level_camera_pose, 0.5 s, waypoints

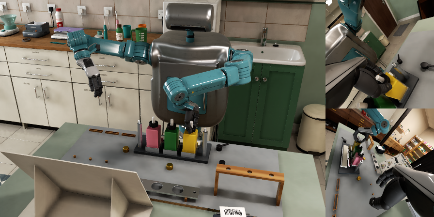R -281 580 1264, 1 100 1, 50 0 -86, 42, tips 15 18 124, 24 75 125, 6 75 126. L 104 683 1145, -2 100 -1, -52 -2 -86, 24, tips 27 -27 123, 23 -69 125, 5 -63 124. Base. Camera 834, 0 46 89, 100 0 0
R430645566501600501550500414042t500500500i500500500m500500500 L526671536498600499448498414024t500500500i500500500m500500500 B500500500

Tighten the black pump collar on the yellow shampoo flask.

L527671536498600498447498415032t500505500i500496500m500496500
